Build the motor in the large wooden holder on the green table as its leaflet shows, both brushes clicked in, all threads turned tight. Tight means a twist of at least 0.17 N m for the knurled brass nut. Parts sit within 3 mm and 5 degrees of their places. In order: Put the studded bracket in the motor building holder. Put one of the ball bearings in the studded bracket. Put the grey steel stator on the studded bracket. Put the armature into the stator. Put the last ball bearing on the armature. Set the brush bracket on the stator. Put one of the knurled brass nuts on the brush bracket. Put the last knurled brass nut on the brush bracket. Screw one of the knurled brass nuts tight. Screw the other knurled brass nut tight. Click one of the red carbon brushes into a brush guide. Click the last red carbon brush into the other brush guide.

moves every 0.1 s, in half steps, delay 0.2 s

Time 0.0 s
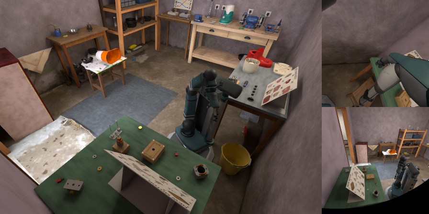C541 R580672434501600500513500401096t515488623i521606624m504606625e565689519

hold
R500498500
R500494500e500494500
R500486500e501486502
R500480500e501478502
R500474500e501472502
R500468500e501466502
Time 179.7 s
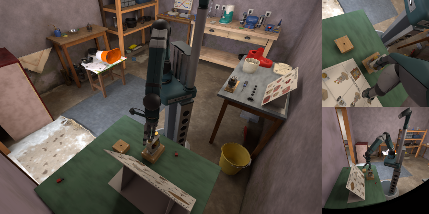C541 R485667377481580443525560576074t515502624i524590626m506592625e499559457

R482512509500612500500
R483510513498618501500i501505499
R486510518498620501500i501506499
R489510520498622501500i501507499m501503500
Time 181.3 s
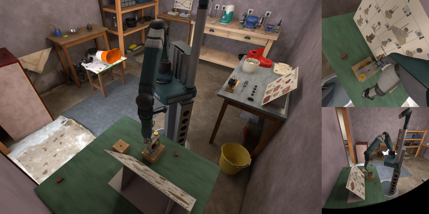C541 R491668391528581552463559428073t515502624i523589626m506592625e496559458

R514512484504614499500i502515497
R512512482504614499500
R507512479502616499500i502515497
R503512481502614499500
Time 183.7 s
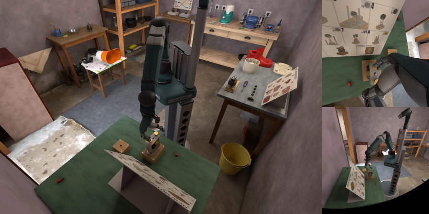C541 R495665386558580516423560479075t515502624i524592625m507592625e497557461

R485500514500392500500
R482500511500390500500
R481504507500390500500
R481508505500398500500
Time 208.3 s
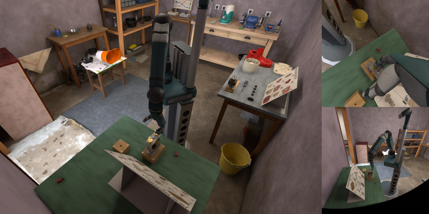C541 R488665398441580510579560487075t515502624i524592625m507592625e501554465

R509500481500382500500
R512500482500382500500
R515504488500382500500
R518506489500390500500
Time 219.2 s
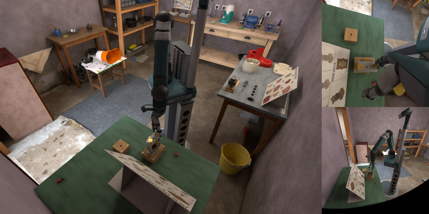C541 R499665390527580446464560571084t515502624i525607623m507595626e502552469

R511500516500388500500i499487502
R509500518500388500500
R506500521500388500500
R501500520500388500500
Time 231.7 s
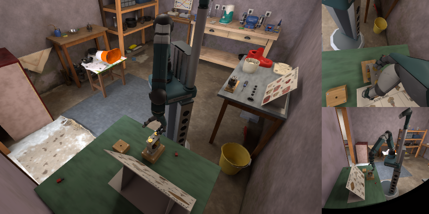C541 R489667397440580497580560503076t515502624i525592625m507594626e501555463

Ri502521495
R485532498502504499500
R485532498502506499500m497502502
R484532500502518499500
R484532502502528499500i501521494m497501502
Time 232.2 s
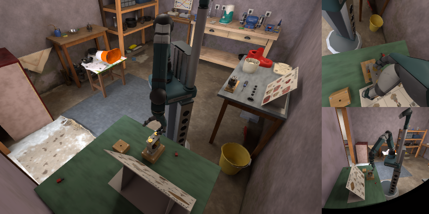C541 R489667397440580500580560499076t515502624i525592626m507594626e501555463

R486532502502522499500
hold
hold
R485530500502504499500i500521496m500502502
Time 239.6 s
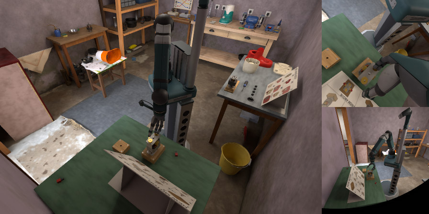C541 R492668390468581451543559569072t515502624i523586626m507591623e502555463

R488526495494534500500i502520497m499508503
R489528497496532501500i503521496
R487528497496532501500i503521496m498508504
R487528497496534501500i503522496m498507504
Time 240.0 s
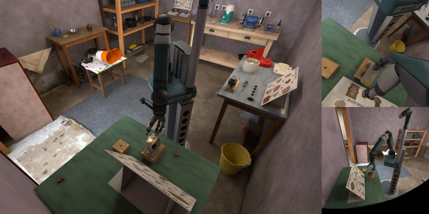C541 R490668391457581459557559557073t515502624i523587626m508593623e502555463

R487528497494534500500i503522495m497507504
R487530497494534500500i503522495
R487530499496534501500i504523495m497506504
R485530498496534501500i504522495
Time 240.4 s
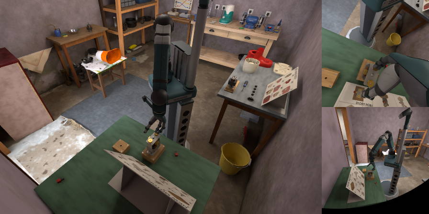C541 R490668393450580468567559545074t515502624i523589626m507593624e502555463

R485532498496534501500
R483532498496536501500m497505504
R483532498498536501500i503522495m497504504
R483534498498536501500i503521494
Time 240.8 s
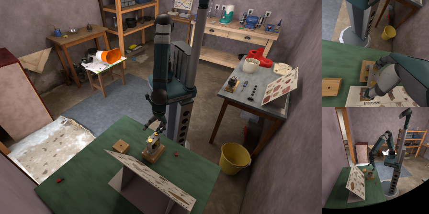C541 R489667395443580481576560526076t515502624i524591626m507594625e502555463

R483534498498536501500m496502504
R484534500498536501500
R482534501498534501500i502519495m496501504
R484528500498522501500i498492503
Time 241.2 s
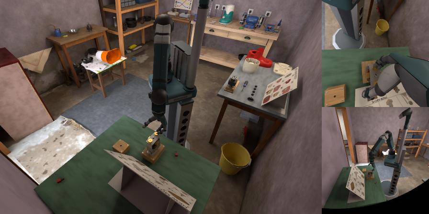C541 R489667397440580495579560508080t515502624i525600624m507592626e501555463

Ri497483505m498514502
Ri498483504m498516501
R485524498502504499500m499518501
Ri499492501m499519501
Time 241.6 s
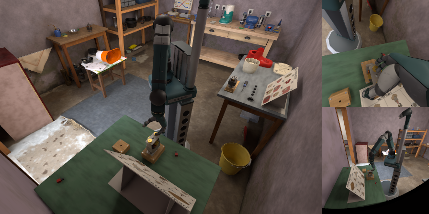C541 R489669397440580500580560498076t515502624i525601624m505584626e501555463

R485522498i498492501m499521501
R485522498502504499500i498491501m499523500
R485522500502516499500i498490501m500524500
R486522502502526499500i498489501m500525499
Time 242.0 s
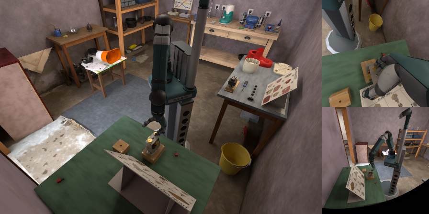C541 R489669397440580501580560497074t515502624i525597624m505584626e501555463

R486522502502520499500i497488501m500526499
R485522500502510499500i497487502m500527499
R487522499i496486502m500528499
Ri496484502m501529499
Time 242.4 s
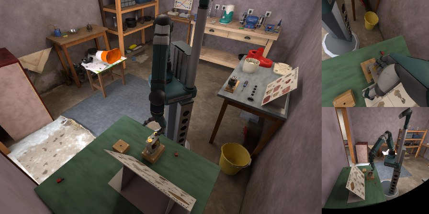C541 R489669398440580507579560488075t515502624i526597624m506586625e501555463

Ri495483501m501530499
R491510498i495482501m501531498
R493498498502500499500
R495490497502500499500i495482501m502531497
R496486495502494499500m503528496
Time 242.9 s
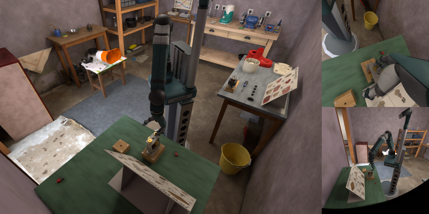C541 R488668398440580508579560488076t515502624i526595625m505591626e501555464

R497490488500460500500i495485500
R502500485500422500500i501507500m502514497
R508504483500402500500i503512500m501508498
R507504481502396499500i503511500m500492501
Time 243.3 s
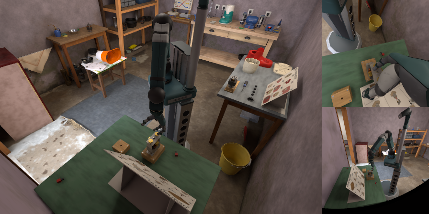C541 R487665396440580496580560503076t515502624i521579626m507608625e501554465

R508500483500398500500m499480502
R511500487500400500500m499480502
R516504489500400500500m499486501
R516508491500406500500
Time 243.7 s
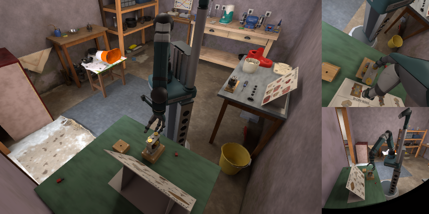C541 R491665390462580453551560561078t515502624i524591626m507598625e502554466

R509506495500440500500
hold
R500500500500496500500
hold
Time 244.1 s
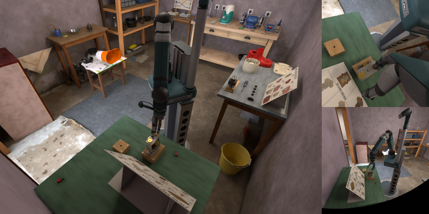C541 R494666389486580442519560578075t515502624i524591626m506592626e502553467

hold
R498514501
R498526501
R498526501
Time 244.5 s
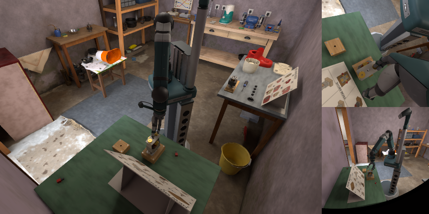C541 R494667389486580441519560578075t515502624i524591626m506592626e502554466

R498528494i500504500m500502500
R497528490i501507499
R497528488496502501500i501510499m500507500
R494528487496512499500i501512499m501509500
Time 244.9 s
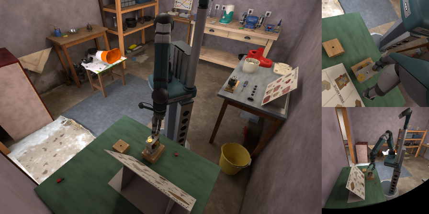C541 R494669390486581443519559579068t515502624i523584626m506586625e502554465

R492526488494524500500i501514500m501511501
R491526488494530500500i501516500m501512501
R488526487494532500500i502518500m500513502
R486528487494532500500i502519499m500513502
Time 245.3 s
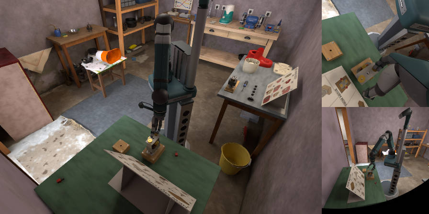C541 R493669390479581445527558576068t515502624i523584625m507587624e502555464

R487530489494532500500i502520498m500513502
R487530491494532500500i503521497
R485532492494532500500i503522496m499512502
R486532493494532500500i503523496
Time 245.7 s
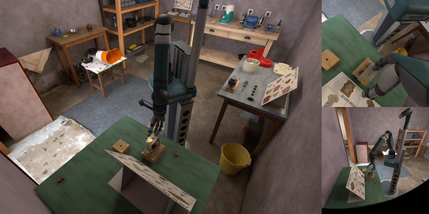C541 R492668391467581452543558569071t515502624i523585626m507590624e502555463

R486532495494532500500i504524495
R486532495494532500500i504524495m499511503
R484534496494534500500i505525494m498511503
R485534498494534500500i505526494m498510504
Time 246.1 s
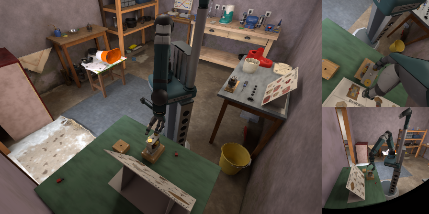C541 R490668391457581460557559558072t515502624i522587626m507592623e502555463

R485534498494534500500
R485534498496534499500i505526494
R485536498496534501500m497511503
R485536498496534501500i505526493
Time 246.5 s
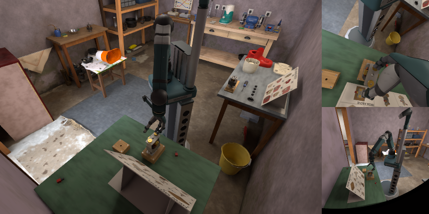C541 R489668393449580470568560542073t515502624i523589626m507592624e502555463

R484536500496534501500i504527493
R484536500496534501500i504527493m497510504
R484538500496534501500
R484538500498536501500m497508504
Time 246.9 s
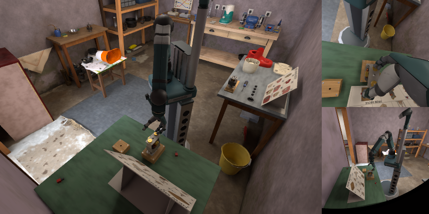C541 R489668395443580482576560526075t515502624i524591625m507594624e501555463

R482538501498536501500i503526493
R482540501498536501500
R482540501500534500500m496507504
R481540499500524500500i502526493
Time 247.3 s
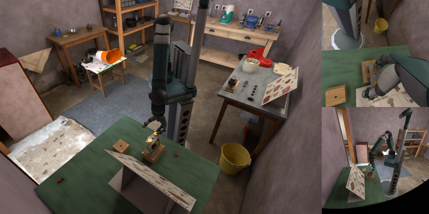C541 R489667396440580494579560508076t515502624i525592625m507594625e501555463

Rm496506504
hold
Rm496505503
R480540495502506499500i501525493m496504503
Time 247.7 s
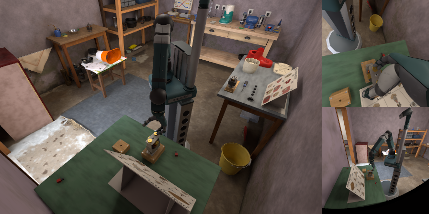C541 R489667397440580500580560498077t515502624i525592625m507595625e501555463

R481540499502518499500
R482540501502528499500m495503503
R481540499502524499500
Ri501524493m496502504
Rm496501504
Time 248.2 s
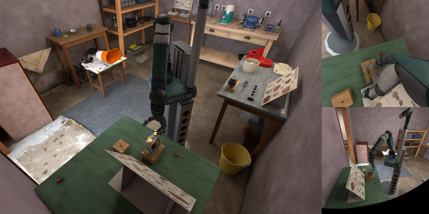C541 R489667398440580505579560492077t515502624i524592626m507595625e501555463

Ri500524493m496500504
R482540496502506499500m496499504
R485530498
R489520499502504499500i500524493m496499503
R496512499
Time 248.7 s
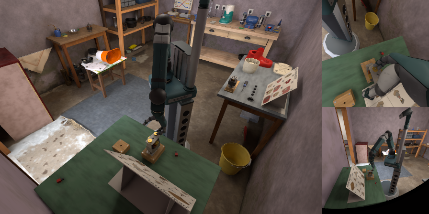C541 R489667398440580507579560489077t515502624i524592626m507595625e501555463

R502502499500500500500
R504498499i500520494m499500500
R501494498500496500500i500494502m499501499
R494494491500468500500i500481505m501500498
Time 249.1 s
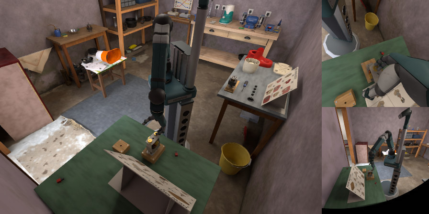C541 R489667398440580508579560490084t515502624i524609622m504592628e501555464

R489498484500438500500i500480505m503499498
R493502481500422500500
R500502484500418500500i500495501
R505504486500416500500
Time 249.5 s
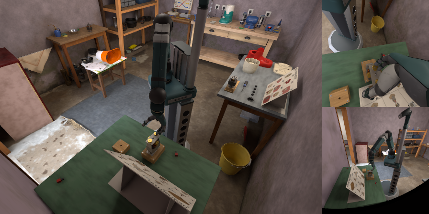C541 R488666396440580494579560508078t515502624i524597624m504592626e501554465

R507504488500422500500
R506504492500450500500
hold
hold
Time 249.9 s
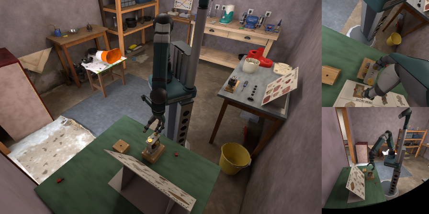C541 R489666391454580462562560551075t515502624i524592625m506592626e502554465

hold
hold
R498512499500500500500
R495522497
R495522497
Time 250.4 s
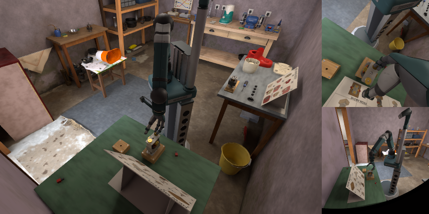C541 R490667391457580458557560556075t515502624i524592625m506592626e502554465

R494524493
R494524491
R491526490i500505500m501504500
R489526491496510499500i501506501m501505500
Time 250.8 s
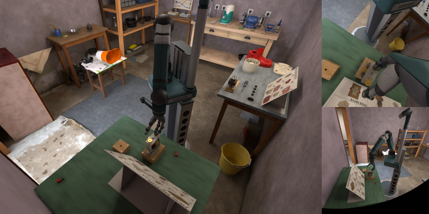C541 R490668391457580459557560556072t515502624i523588625m506589625e502555463

R485524492496520499500i501508501m501506500
R485524492496524499500i501509500m501508500
R484524494494524500500i501511500
R484526494494526500500i501511499m501507500
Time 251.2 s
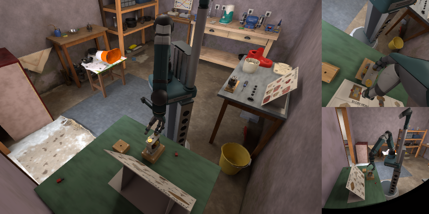C541 R490668392454581463561559553071t515502624i523586626m506588625e502555463

R484526496496524499500i501512499m501507501
R484526494496516499500i502513499m501507501
Ri502514499
Ri502515498m500506502
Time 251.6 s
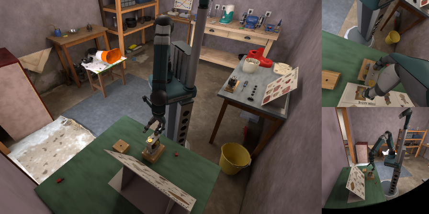C541 R489668392448580471569559541072t515502624i523587626m507591624e501556462

hold
R488528495496502499500i502516497
R487528497496514501500m500505502
R485528500496526501500i502517497m500505503
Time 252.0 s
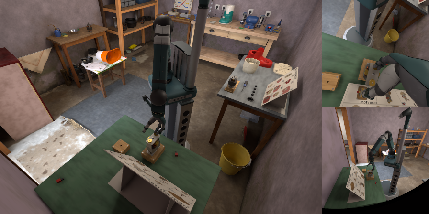C541 R489668392447580472570560539073t515502624i523588626m507592624e501556462

R485528498498520501500i502518497
hold
Ri502519497m499506503
Ri503519497
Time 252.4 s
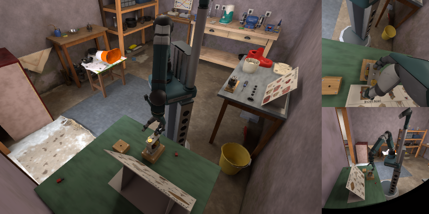C541 R488668393444580478574560531073t515502624i523588626m507592624e501556462

R487528497498504501500i503520496
R487530499498514501500i503520496
R486530502498524501500i503521496m498506503
R486530504498528501500i503521495
R486530504498530501500i504522495
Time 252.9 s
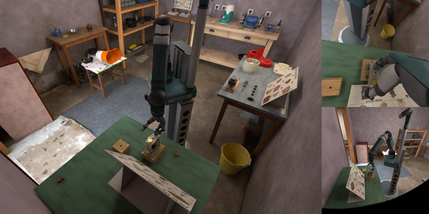C541 R488668394442580483576560524073t515502624i523589626m507592625e501556462

R487530506498530501500
R487530506500530500500
R488530508500530500500i504523495
R489530507500528500500m499508501
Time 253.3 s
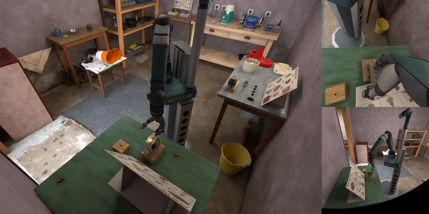C541 R487668395440580492579560510073t515502624i523589626m506591626e501555463

R489530507500518500500i504524494
R489530505502508499500
R490530503i504525494m499509501
Rm499509501
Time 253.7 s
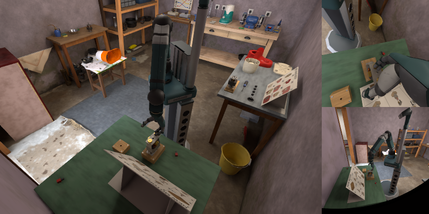C541 R487668396440580501580560497073t515502624i523589625m506591626e500555463

R491530505502504499500i504525494
R491530506502516499500i504526494m499509500
R492530508502524499500
R492530508504520499500i505527493
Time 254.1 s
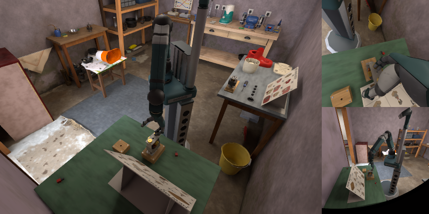C541 R487668396440580503580560493074t515502624i523590625m506591626e500555463

hold
hold
R495522504502500499500i505528493
R497514503i505528492
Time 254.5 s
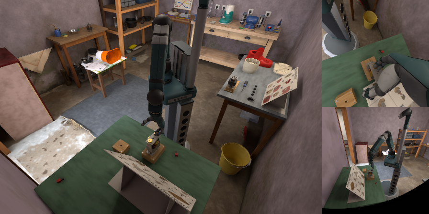C541 R487668397440580509579560486074t515502624i523590625m506592625e500555463

R499508502i505528492
R502502501502498499500i505527492m500506501
R502500499
R502498499502494499500i504520494m500502500
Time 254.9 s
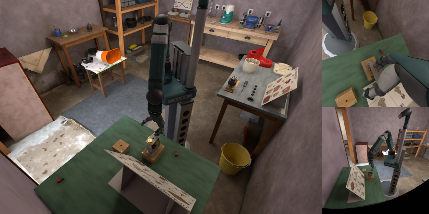C541 R486667397441580509579560487079t515502624i524596625m506596626e500555464

R505502496502464499500i503516495m500499500
R506504492502434499500i502511496m500494499
R508506490502418499500i501507497m500494499
R509506487500414500500i501504498
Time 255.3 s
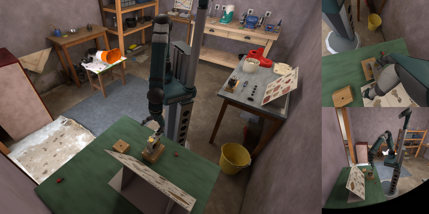C541 R487665396440580499580560501085t515502624i526605623m506598626e501555464

R509506487500412500500i500501500
R509506487500420500500i499495501m501499500
R506502492500450500500i498486503
Ri498487503m500499500
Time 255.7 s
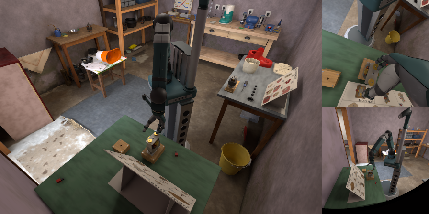C541 R489666392451580465564560547083t515502624i526608622m506593625e502554465

R500500500i498490502
Ri498490502
Ri498489501
Ri498489501
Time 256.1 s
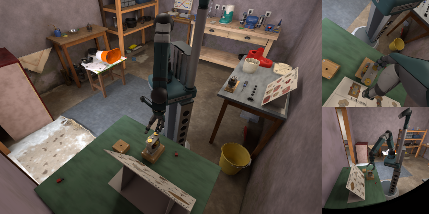C541 R490666391457580458557560556078t515502624i525598624m506592625e502554465

Ri499490501
Ri499491501
Ri499492501
R497502497498500501500
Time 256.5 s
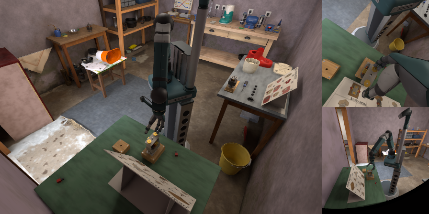C541 R490666391457580458557560557075t515502624i524592625m506592625e502554465

R496508493
R492518488498502501500
R489524484
R489528482
